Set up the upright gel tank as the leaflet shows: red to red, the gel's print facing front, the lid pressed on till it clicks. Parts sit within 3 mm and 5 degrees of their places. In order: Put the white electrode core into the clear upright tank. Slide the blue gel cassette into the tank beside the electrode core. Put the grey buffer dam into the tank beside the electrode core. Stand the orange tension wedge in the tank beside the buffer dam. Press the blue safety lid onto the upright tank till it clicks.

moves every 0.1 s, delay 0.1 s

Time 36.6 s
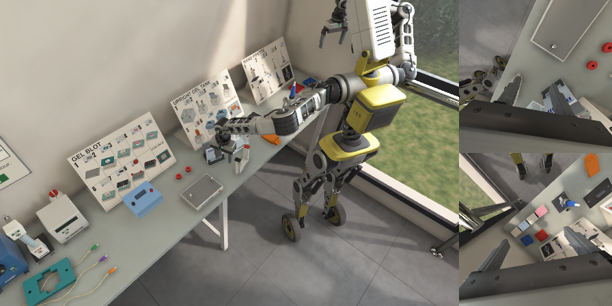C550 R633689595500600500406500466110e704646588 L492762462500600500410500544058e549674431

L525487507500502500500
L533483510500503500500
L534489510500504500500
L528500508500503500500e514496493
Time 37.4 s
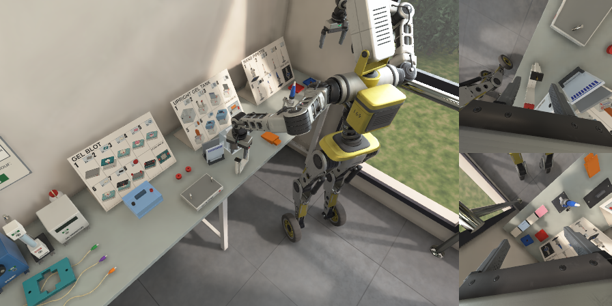C550 R633689595500600500406500466110e704646588 L510760467500600500413500549058e558669426

hold
hold
hold
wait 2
L500507500500501500500
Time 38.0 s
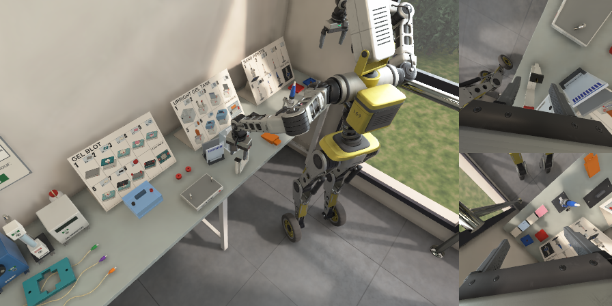C550 R633689595500600500406500466110e704646588 L510762467500600500413500549058e557669427

L499515500
L498520500
L498521499500501500500
L499515499
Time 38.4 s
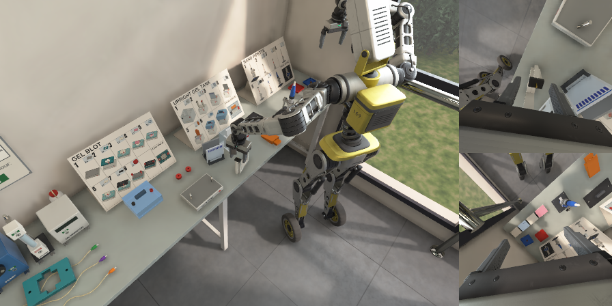C550 R633689595500600500406500466110e704646588 L510769467500600500413500550058e554671428

L500506499500500500460
L500501500500500500460
L500500500500500500460
L500500500500500500490
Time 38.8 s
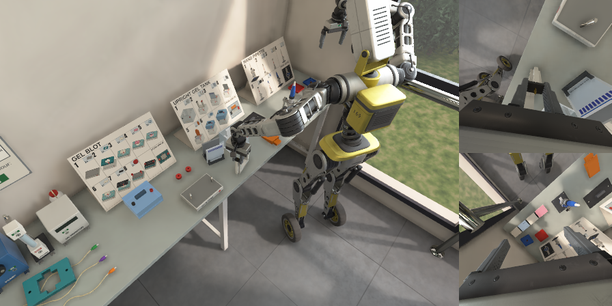C550 R633689595500600500406500466110e704646588 L509771466500600500414500550030e553673429

L500499500500500500490
L500493500500500500490
L500484500
L500470501e514491493
L500457502e518488492
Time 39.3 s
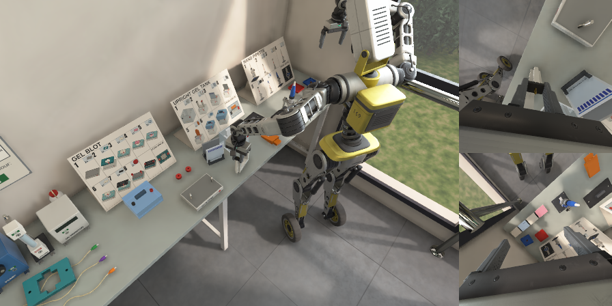C550 R633689595500600500406500466110e704646588 L509768466500600500414500550030e554671428

L499450508500502500500e514485496
L497449516499503501500e507487500
L494453529499506501500
L491459541498508501500
